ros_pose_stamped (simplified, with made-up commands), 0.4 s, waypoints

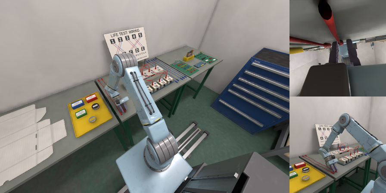R 445 18 864, -71 0 -71, 0 -100 0, 21. Base. Camera 3 137 1498, 54 -40 -74, -60 -80 0
pose: {position: {x: 0.4445, y: 0.0179, z: 0.8644}, orientation: {x: -0.924, y: 0.002, z: 0.382, w: 0.001}}
gripper: {position: 0.0207}
base: {forward: 0.0000, left: 0.0000, turn_left: 0.000}

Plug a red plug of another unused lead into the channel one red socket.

pose: {position: {x: 0.4446, y: 0.0182, z: 0.8633}, orientation: {x: -0.925, y: 0.000, z: 0.380, w: -0.002}}
gripper: {position: 0.0000}
base: {forward: 0.0000, left: -0.0002, turn_left: 0.000}
